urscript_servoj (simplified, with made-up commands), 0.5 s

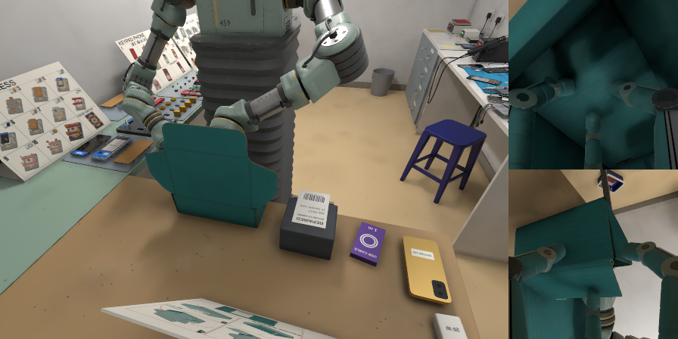R joints 15 35 -35 113 84 -68 -70, 417 -60 84, 23 75 -62, -64 59 48, 70, tips 0 -43 147, 37 21 146, -38 22 147. L joints 76 21 -115 90 95 -72 -91, 469 95 17, 0 0 -100, 99 -11 0, 42, tips 0 30 146, 26 -15 146, -24 -14 146. Torso joints 485. Base. Camera 984 329 555, -75 -26 -61, -29 95 -4
right: servoj([0.2629, 0.6024, -0.6189, 1.9654, 1.4735, -1.1836, -1.2155])
right: rq_move(129)
right: set_thumb([0.000, -0.043, 0.147])
right: set_index([0.037, 0.021, 0.146])
right: set_middle([-0.038, 0.022, 0.147])
left: servoj([1.3323, 0.3631, -1.9998, 1.5651, 1.6639, -1.2578, -1.5831])
left: rq_move(179)
left: set_thumb([0.000, 0.030, 0.146])
left: set_index([0.026, -0.015, 0.146])
left: set_middle([-0.024, -0.014, 0.146])
set_torso([0.485])
set_base([0.000, 0.000, 0.0000])

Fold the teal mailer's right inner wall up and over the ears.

right: servoj([0.2545, 0.5952, -0.6060, 1.9302, 1.5049, -1.1440, -1.3142])
right: rq_move(132)
right: set_thumb([0.000, -0.042, 0.147])
right: set_index([0.037, 0.022, 0.146])
right: set_middle([-0.036, 0.021, 0.147])
left: servoj([1.3183, 0.3632, -2.0016, 1.5552, 1.6501, -1.2464, -1.5859])
left: rq_move(180)
left: set_thumb([0.000, 0.030, 0.147])
left: set_index([0.024, -0.016, 0.147])
left: set_middle([-0.023, -0.014, 0.147])
set_base([0.000, 0.000, -0.0004])
